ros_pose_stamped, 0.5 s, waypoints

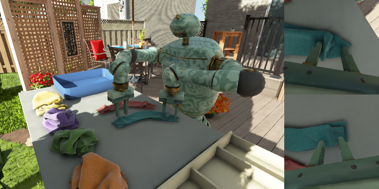R 630 41 854, 0 -1 -100, 100 1 0, 33. L 421 153 823, 0 0 -100, -56 83 0, 45. Base. Camera 975 620 1232, -58 -72 -39, -78 62 1
right_pose: {position: {x: 0.6299, y: 0.0410, z: 0.8539}, orientation: {x: 0.704, y: 0.710, z: -0.005, w: 0.004}}
right_gripper: {position: 0.0328}
left_pose: {position: {x: 0.4212, y: 0.1526, z: 0.8225}, orientation: {x: 0.290, y: -0.957, z: 0.000, w: 0.001}}
left_gripper: {position: 0.0454}
base: {forward: 0.0000, left: 0.0000, turn_left: 0.000}

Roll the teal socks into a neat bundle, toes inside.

right_pose: {position: {x: 0.6111, y: -0.0232, z: 0.8984}, orientation: {x: 0.735, y: 0.678, z: -0.002, w: 0.000}}
left_pose: {position: {x: 0.4207, y: 0.1539, z: 0.8213}, orientation: {x: 0.291, y: -0.957, z: 0.000, w: 0.002}}
base: {forward: 0.0000, left: -0.0001, turn_left: 0.000}
